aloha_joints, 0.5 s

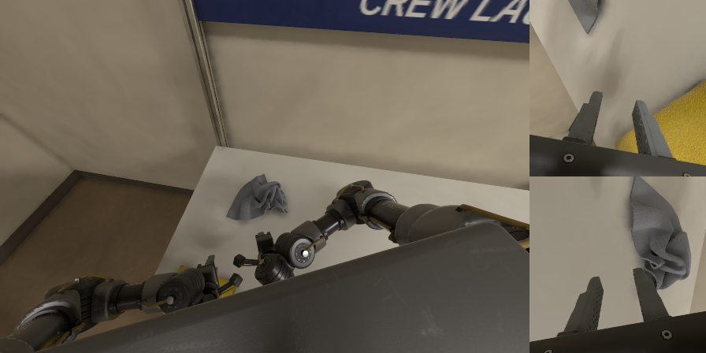R joints 41 17 -108 123 -14 -107 31, 320 -60 934, 64 -1 -77, 77 0 64, 36. L joints 29 24 -96 126 -57 -112 60, 290 117 918, 70 -2 -72, -72 1 -70, 36. Torso joints 918. Base. Head -14 54. Camera 121 -17 1604, 56 -14 -81, -25 -97 0
[0.499, 0.423, -1.683, 2.194, -1.000, -1.950, 1.056, 0.33, 0.714, 0.301, -1.892, 2.149, -0.241, -1.869, 0.535, 0.33, 0.918, 0.000, 0.000, 0.000, -0.248, 0.950]

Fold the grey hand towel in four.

[0.501, 0.425, -1.684, 2.195, -1.002, -1.949, 1.060, 0.33, 0.354, 0.450, -1.173, 2.169, 0.261, -1.672, -0.667, 0.33, 0.918, 0.000, 0.000, 0.000, -0.249, 0.950]
